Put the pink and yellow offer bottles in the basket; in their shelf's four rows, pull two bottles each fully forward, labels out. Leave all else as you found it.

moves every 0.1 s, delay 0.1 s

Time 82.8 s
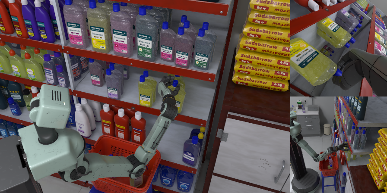C541 R542749564564504577423500564025t522536647i528580650m506579649r484575645e484806466

hold
R499498499t500531488
R499498499
hold
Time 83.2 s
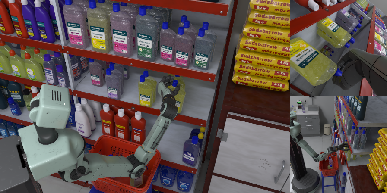C541 R542748564564504577423500564025t522536648i528580650m506579649r484575645e484806466

hold
R510498499500498499500
R521498499500497499500
R533499494500498500500t499531488i499475491
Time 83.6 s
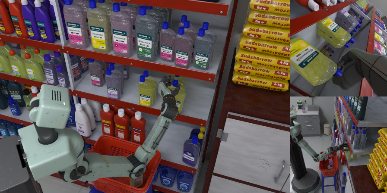C541 R543748564563503578422500563024t522536648i528581650m506579649r484575645e485805465

R540500488500499500500
R542499483
R540498482
R532498484500502499500
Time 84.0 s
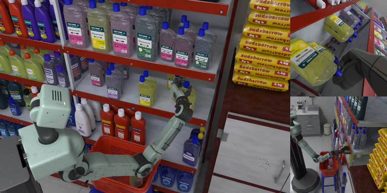C541 R560749560561503579421500561024t521536648i527580650m506579649r484575645e494798462

R523498488
R511501494
R502506498500501500500t499524492i499482494m500493497
R495508502t499508498i500494499m500498499
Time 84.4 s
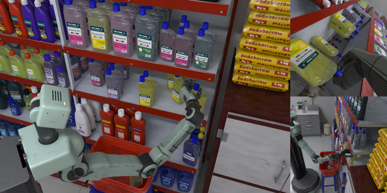C541 R571749555562503578422500562024t521536648i527580650m506579649r484575645e499794459

R492505504t500499500i500501500m500501500
R495503502r500501500
Ri500501500r500502500
Rt501500500m500501500
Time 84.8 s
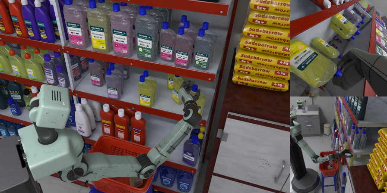C541 R569751556563503578422500563029t521534648i527582650m506581650r484575645e497797459

Rt500497500i500502500m500503500r500504500
Rt500491500i500506500m500507500r500509500
Rt499488500i500511499m500511499r500513500
Rt499490501m500509500r500512500
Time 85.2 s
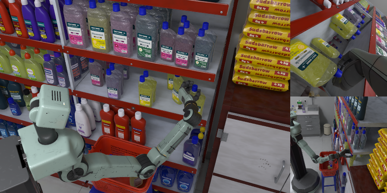C541 R569751556563503578422500563035t521531648i528585650m506585650r484580646e497797459

Ri500504500m500504500
Ri500499500
hold
hold
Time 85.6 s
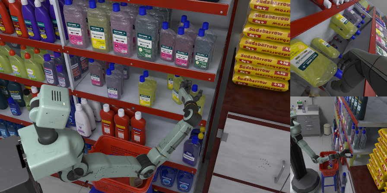C541 R569752555563503578422500563053t520521649i528593650m506593650r484592646e497797459

hold
hold
R500501501
hold
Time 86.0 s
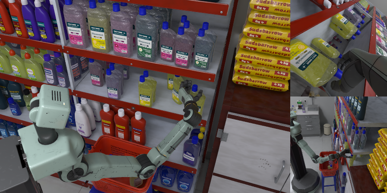C541 R569752555563503578422500563052t520521649i528592650m506592650r484592646e497797459

R500500500
hold
hold
R496498496499501501500
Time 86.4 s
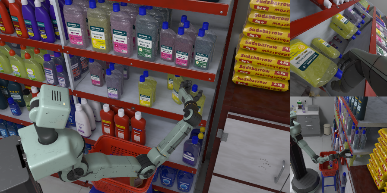C541 R569752556563503578422500563052t520521649i528592650m506592650r484592646e497797459

R491497493499502501500
R487496491498503501500
R484494493498503502500
R481495498499504501500
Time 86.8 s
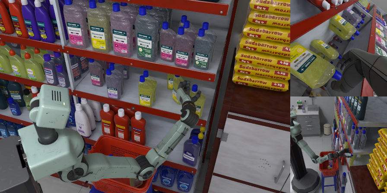C541 R566751553565505576424500565052t520521649i528592650m506592650r484592646e495799459

R478497505500504501500
R476499514500505500500
R475501522501506499500
R474501531502506498500
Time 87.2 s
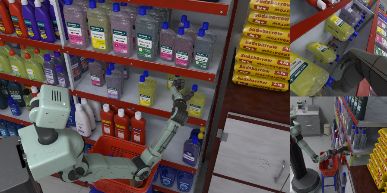C541 R556750555570507571429500570052t520521649i528592650m506592650r484592646e490803461

R473501537502507497500
R475500539502507498500
R478499538501506499500
R485499530500505499500
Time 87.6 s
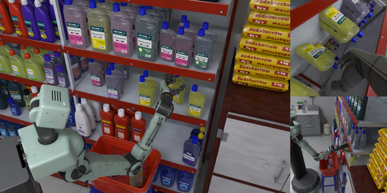C541 R545750570577503563437500577052t520521649i528592650m506592650r484592646e479806471

R492499521500504499500
R497499510
R500500502
hold
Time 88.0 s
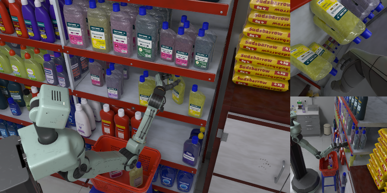C541 R541749580581502559441501581052t520521649i528592650m506592650r484592646e474805477

R500500500
R500500502
R501502509500503501500
R503504517500505501500
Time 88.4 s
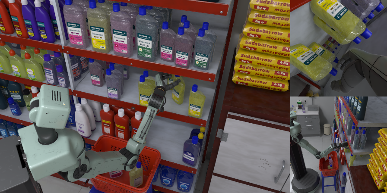C541 R541749580581502559441500581052t520521649i528592650m506592650r484592646e475805477

R505504523500506500500
R509504524500506500500t500502500i500499500m500499500r500498500
R511502518t500506500i500496500m500495500r500495500
R511501511500501500500
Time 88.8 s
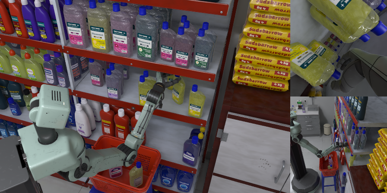C541 R544751589586503552448500586051t520521649i528591650m506592650r484592646e473801482

R507499505500501500500i500496500m500495500r500496500
R502500501t500503499i500499500m499500500
Rt500512497i500494499m500498499
Rt499501500i500498500m500498500r500498500
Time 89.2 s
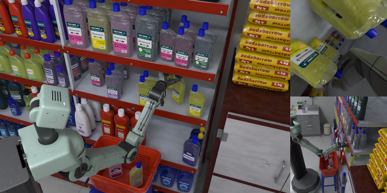C541 R547751592586503550450500586041t520527649i527587650m505587650r484586646e474799484

Rt499502501i500496501m500494501r500495500
Rt500494502i500494501m500492501r500492500
Rt500496500i500491500m500490500r500495500
Rt500497500i500499500m500498500r500495500
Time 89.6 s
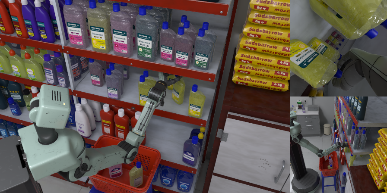C541 R547751592586503550450500586033t519530649i527583650m505582650r484582646e474799484

Rt501511498i500496499m500499499r500496500
Rt502525494i499490497m500497498
Rt503536488i499482494m500492496
R500499500t503535487i499480493m500490496
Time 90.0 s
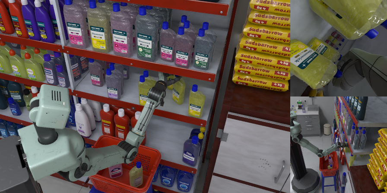C541 R547752592586503550450500586027t520533648i527579650m505579650r484576646e474799484

R499495500t504534487i500478492m501488495r500499500
R499491500m501488496
R499487500
R499487499t501533487m500489496
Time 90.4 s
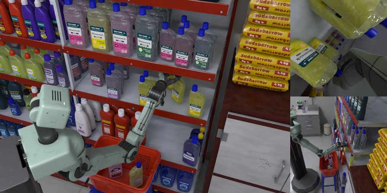C541 R548751592586503550450500586025t522535648i528579650m506578649r484575646e474798484

R499491498500500500500
hold
hold
R500498500
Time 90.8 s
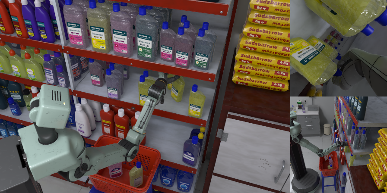C541 R547747592586504550450500586025t523535648i528580650m505578649r484575646e475797485

hold
R500498498500499500500t499533487
R501499492500494500500
R502499486500488500500
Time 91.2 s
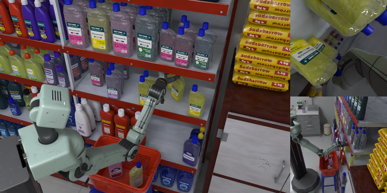C541 R547747592586504551449500586025t523535648i528580650m505578649r484575646e475797485

R504499481500484500500
R505498479500481500500t498533487
R505498478500480500500
R506498477500479499500
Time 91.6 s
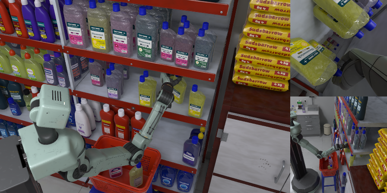C541 R548748586573504569431500573025t522535648i528580650m505578649r484575646e483797478

R508498476500478499500
R511497475500479500500
R511498478499482500500
R507498485500487500500
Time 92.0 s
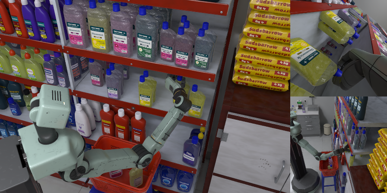C541 R550748577548503588412500548025t522535648i528580650m505578649r484575646e494791471

R501501492500492500500
R498506498
R495510501t499519495i499487497m500494498
R493509502t500502500i500499500m500499500
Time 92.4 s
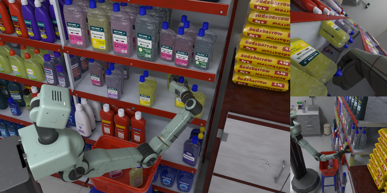C541 R551749573535503593406500535025t521535648i528579650m505578649r484575646e499787468

R494504502t500499500i500501500m500501500r500501500
R497503501
Rt501500499i500501499m500500499r500502500
Rt501500500i500501500m500501500r500502500
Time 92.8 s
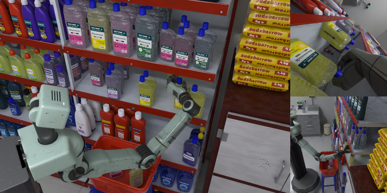C541 R549751573536503593407500536029t520532648i528581650m505580650r484575646e497789468

Rt501497500i500504500m500504500r500505500
Rt500491500i500508500m500509500r500511500
Rt499488500i500510500m500511500r500513500
Rt499491500i499507500m500508500r500512500
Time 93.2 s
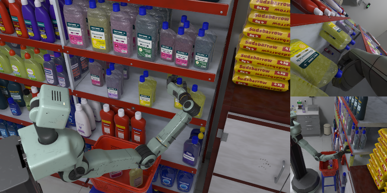C541 R549752574536504593407500536036t521529648i528585650m505584650r484581646e497789468

Rt499496501i499503500
hold
hold
hold
